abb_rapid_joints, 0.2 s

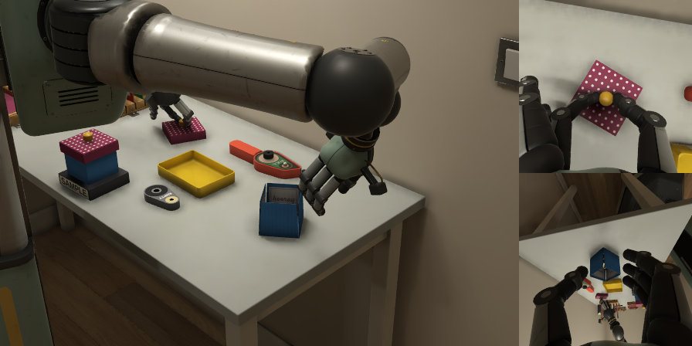R joints 87 53 -101 110 -60 13 -47, 457 -154 156, -11 42 -90, -97 -26 0, 53, tips 0 -36 145, 23 34 147, 0 34 147, -23 34 147. L joints 73 98 -122 122 -17 -37 -153, 357 503 43, 43 20 -88, 44 -90 1, 16, tips 0 19 144, 23 -96 135, 0 -15 145, -23 -92 138. Torso joints 805. Base. Camera -46 -1150 807, 30 82 -48, 93 -36 -2
T_ROB_R: MoveAbsJ [87.1,53.1,-101.3,110.5,-60.1,12.8,-47.1], vmax, fine, tool0;
T_ROB_R: g_MoveTo 52.5;
T_ROB_R: Set_thumb [0.0,-36.1,144.9];
T_ROB_R: Set_index [23.0,34.2,146.8];
T_ROB_R: Set_middle [0.0,34.2,146.8];
T_ROB_R: Set_ring [-23.0,33.9,146.6];
T_ROB_L: MoveAbsJ [73.3,97.8,-122.4,122.4,-17.5,-37.3,-152.8], vmax, fine, tool0;
T_ROB_L: g_MoveTo 16.3;
T_ROB_L: Set_thumb [0.0,19.0,144.1];
T_ROB_L: Set_index [23.0,-96.0,134.7];
T_ROB_L: Set_middle [0.0,-15.0,145.4];
T_ROB_L: Set_ring [-23.0,-92.0,138.0];
Set_torso [804.7];
Set_base [0.0,0.0,0.0];

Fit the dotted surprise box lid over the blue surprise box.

T_ROB_R: Set_thumb [0.0,-35.7,144.8];
T_ROB_R: Set_index [23.0,34.3,146.7];
T_ROB_R: Set_middle [0.0,34.3,146.7];
T_ROB_R: Set_ring [-23.0,34.2,146.7];
T_ROB_L: g_MoveTo 1.1;
T_ROB_L: Set_thumb [0.0,10.1,141.1];
T_ROB_L: Set_index [23.0,-89.0,139.7];
T_ROB_L: Set_middle [0.0,-3.1,141.4];
T_ROB_L: Set_ring [-23.0,-90.0,140.0];
